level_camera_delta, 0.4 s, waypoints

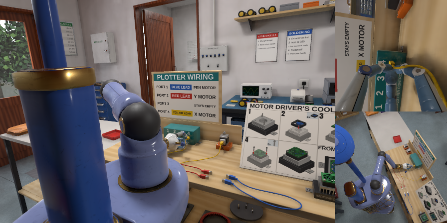R 74 436 1116, 73 13 67, -34 92 20, 10, tips 0 -5 139, 5 12 141, 18 -10 95. Base. Camera 485, -1 24 97, 100 6 0

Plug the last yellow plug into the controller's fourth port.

R508499515500499500490t500508493i491486492m500500500 B500500500
